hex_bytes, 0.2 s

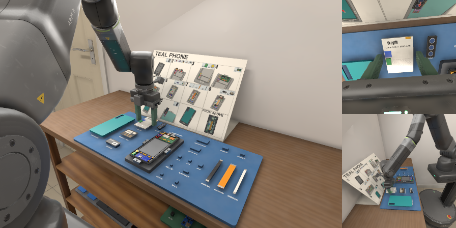R -95 356 686, 0 100 0, 83 0 -56, 68. Camera 384, 0 43 90, 100 -1 0

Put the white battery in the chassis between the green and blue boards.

808801800800800800821
